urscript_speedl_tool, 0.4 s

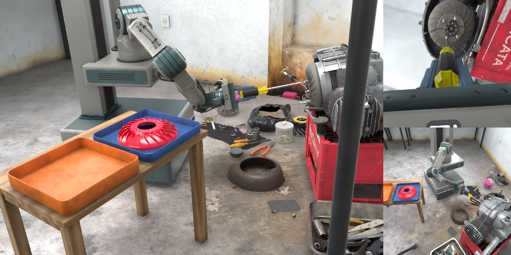R 218 581 1590, 97 -19 -12, 14 94 -32, 31. Base. Camera 952, -2 42 91, 100 6 0

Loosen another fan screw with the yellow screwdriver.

speedl(in_tool([0.003, 0.003, -0.001, 0.00, -0.01, -2.00]), a=5)
rq_move(206)
set_base([0.000, 0.000, 0.000])
